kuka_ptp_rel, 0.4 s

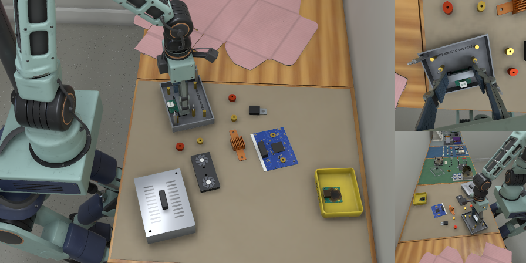R joints -84 12 -56 133 15 41 -1, 312 170 39, 0 0 -100, 31 -95 0, 60. Torso joints 238. Base. Camera 417 -712 1176, -4 56 -82, 100 6 -1

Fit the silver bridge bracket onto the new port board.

PTP_REL {A1 2.78, A2 2.74, A3 2.26, A4 0.36, A5 3.67, A6 -1.73, A7 -3.44}
GRIP(50.6)
